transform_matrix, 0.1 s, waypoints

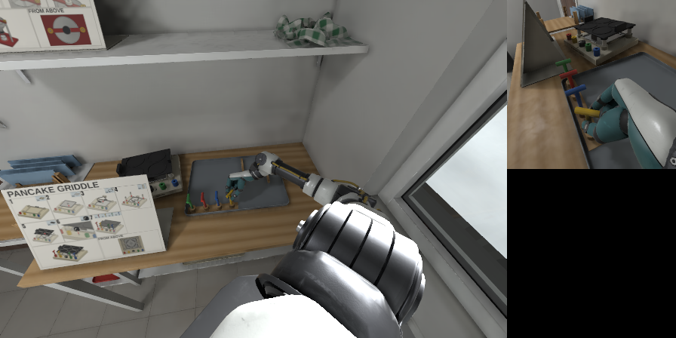R 414 -340 924, -9 67 -74, 99 14 0, 0, tips 15 36 124, 16 56 126, 6 44 66, -10 40 59, -21 40 53. Base. Head -49 46. Camera 44 -67 1556, 46 -52 -72, -75 -66 0
matrix: -0.104 0.990 -0.092 0.414 0.733 0.138 0.666 -0.340 0.672 0.002 -0.741 0.924; gripper: 0.000; thumb: 0.015 0.036 0.124; index: 0.016 0.056 0.126; middle: 0.006 0.044 0.066; ring: -0.010 0.040 0.059; little: -0.021 0.040 0.053
base: 0.000 0.000 0.000
head: -0.850 0.800

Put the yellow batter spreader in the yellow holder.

matrix: -0.108 0.989 -0.097 0.414 0.728 0.145 0.670 -0.340 0.677 0.002 -0.736 0.935; thumb: 0.016 0.049 0.120; index: 0.018 0.044 0.121; middle: 0.006 0.044 0.063; ring: -0.010 0.041 0.057; little: -0.021 0.041 0.051
base: 0.000 0.000 -0.001
head: -0.836 0.800
